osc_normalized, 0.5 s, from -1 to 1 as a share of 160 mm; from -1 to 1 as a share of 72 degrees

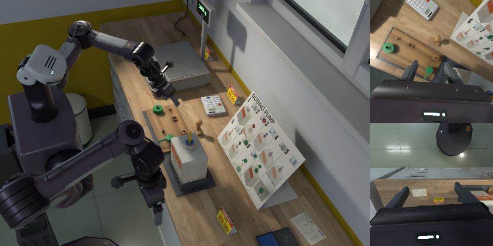R 265 -355 1288, 0 0 -100, 0 100 0, 110. L 566 203 1143, 43 -3 -90, 31 -93 18, 64. Base. Camera 71 -966 2248, 31 64 -70, 91 -41 3

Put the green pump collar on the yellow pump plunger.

[0.001, 0.003, 0.001, 0.000, 0.000, 0.000, -1.00, 0.007, 0.559, -0.323, -0.047, 0.141, 0.251, -0.16, 0.000, 0.000, 0.000]
